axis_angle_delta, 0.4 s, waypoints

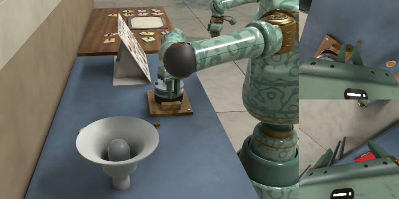R 353 -433 136, 0 0 -100, 0 100 0, 110. L 394 189 132, -1 -1 -100, 63 78 -1, 19. Base. Camera 86 1215 688, 32 -82 -47, -93 -36 -1

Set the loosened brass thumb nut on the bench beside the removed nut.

right position: 0.0 0.0 0.0
left position: -0.2 1.3 -7.8; rotation: 0.00 -0.01 -1.00 49.0; gripper: 0.0
base: 0.0 0.0 0.0
